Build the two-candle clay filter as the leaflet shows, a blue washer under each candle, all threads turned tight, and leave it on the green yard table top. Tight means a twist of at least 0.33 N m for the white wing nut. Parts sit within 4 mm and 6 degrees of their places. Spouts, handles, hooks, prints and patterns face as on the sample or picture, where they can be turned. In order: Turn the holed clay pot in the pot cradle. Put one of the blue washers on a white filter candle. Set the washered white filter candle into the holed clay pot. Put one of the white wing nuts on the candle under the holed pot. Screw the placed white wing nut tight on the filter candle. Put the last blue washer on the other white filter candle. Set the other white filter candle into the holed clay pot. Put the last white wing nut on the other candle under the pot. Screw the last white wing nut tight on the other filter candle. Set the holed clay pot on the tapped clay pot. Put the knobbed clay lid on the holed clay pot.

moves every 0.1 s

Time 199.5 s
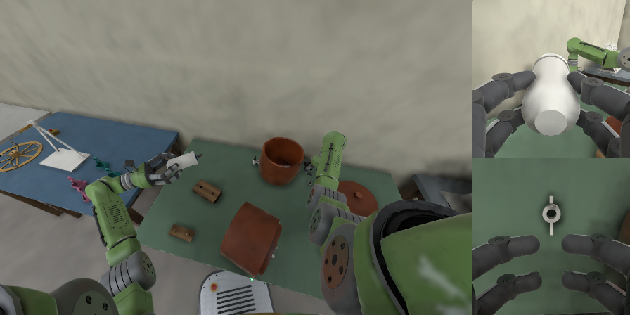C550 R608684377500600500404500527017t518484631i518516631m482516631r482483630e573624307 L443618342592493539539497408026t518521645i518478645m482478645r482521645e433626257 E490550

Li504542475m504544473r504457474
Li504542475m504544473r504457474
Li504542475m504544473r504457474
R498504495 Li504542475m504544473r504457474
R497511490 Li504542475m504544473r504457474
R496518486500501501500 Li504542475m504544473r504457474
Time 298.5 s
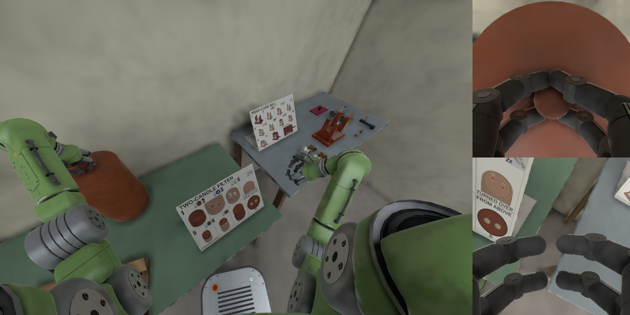C550 R561646354453577543546480587007t518489631i518512631m482511631r482489631e557636270 L347628348477592532580500560000t521504643i518493645m482489644r482512645e412592275 E490550

hold
hold
hold
hold
L501501497t498479486i500537472m500537474r500461474
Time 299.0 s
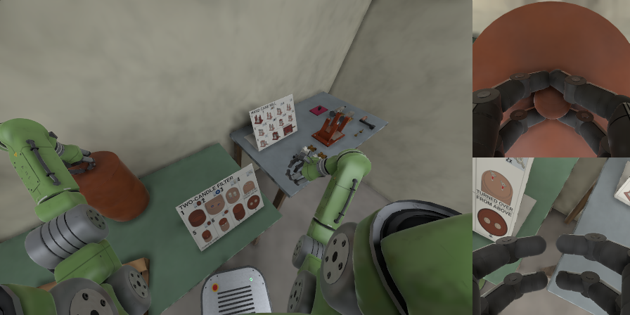C550 R561646354453577543546480587007t518489631i518512631m482511631r482489631e556636270 L346628348477592531580500560000t521504643i518493645m482489644r482512645e412592275 E490550

L502500496t499496496i500516490m500517490r500481490
Lt499518503i500487501m500490501r500508501
L501498498t499526503i500476502m500479502r500519502
Lt498527504i500473503m500476503r500521503
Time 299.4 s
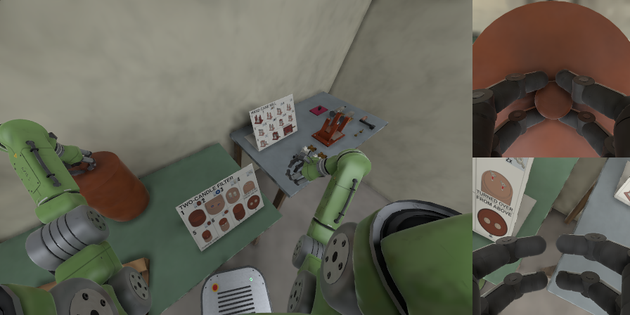C550 R561646354453577543546480587007t518489631i518512631m482511631r482489631e556636270 L347628347477592531580500560017t520518645i518485645m482485644r482516644e413592274 E490550

L502497499t498519501i500479501m500479502r500522502
Lt499505500i500493500m500493500r500510500
L501498499t500498500i500501500m500501500r500501500
L500498499m500503500r500497500
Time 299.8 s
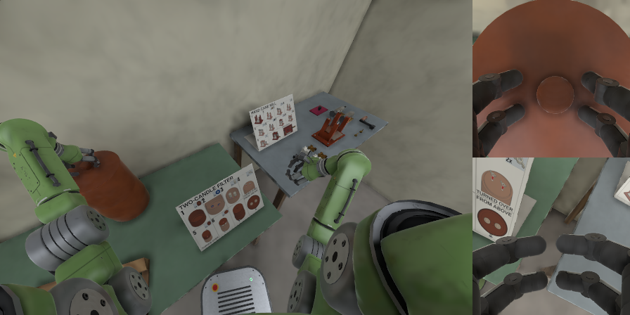C550 R561646354453577543546480587007t518489631i518512631m482511631r482489631e556636270 L347627347477592532580500560052t518534646i518466646m482466646r482535646e413592274 E490550

L500498499r500496500
L501497499
L501495499
L501491499
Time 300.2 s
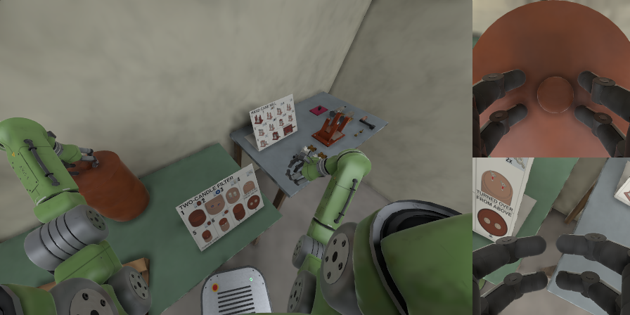C550 R561646354453577543546480587007t518489631i518512631m482511631r482489631e557636270 L347626347477592531580500560047t519531647i518469647m482469646r482531646e413592274 E490550

L501487499
L501482499
L500479498
L496478497
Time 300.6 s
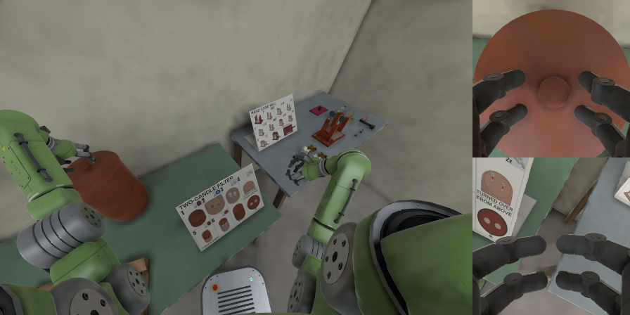C550 R561646354453577543546480587007t518489631i518512631m482511631r482489631e556636270 L347621348477592532580500560046t519531647i518469647m482469646r482531646e412588275 E490550

L490479494e490490504
L479484488e484494503
L469489482e479494500
L462493478e477492497
